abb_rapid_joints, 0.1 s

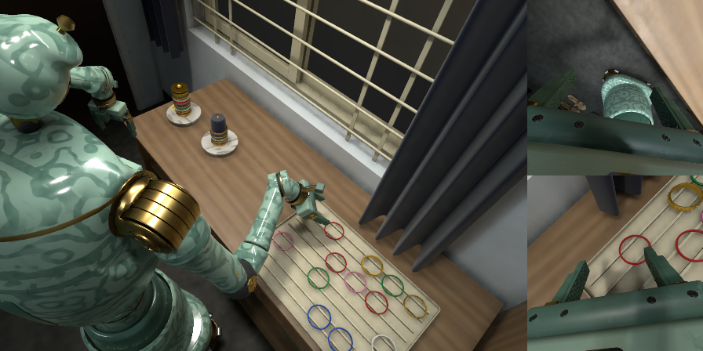R joints 13 21 -2 97 8 -96 -86, 486 -471 92, 36 -64 -68, -87 -48 0, 81. L joints 80 60 -91 115 103 -94 95, 423 280 165, 1 0 -100, 17 -98 0, 110. Torso joints 318. Base. Camera -132 -501 980, 58 23 -78, 42 -90 5
T_ROB_R: MoveAbsJ [12.9,20.6,-1.9,97.5,7.9,-96.4,-85.9], vmax, fine, tool0;
T_ROB_R: g_MoveTo 81.1;
T_ROB_L: MoveAbsJ [80.1,60.0,-91.1,114.7,102.6,-94.1,94.6], vmax, fine, tool0;
T_ROB_L: g_MoveTo 110.0;
Set_torso [318.4];
Set_base [0.0,0.0,0.0];

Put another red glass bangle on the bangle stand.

T_ROB_R: MoveAbsJ [15.8,20.9,0.7,88.9,5.5,-95.0,-81.5], vmax, fine, tool0;
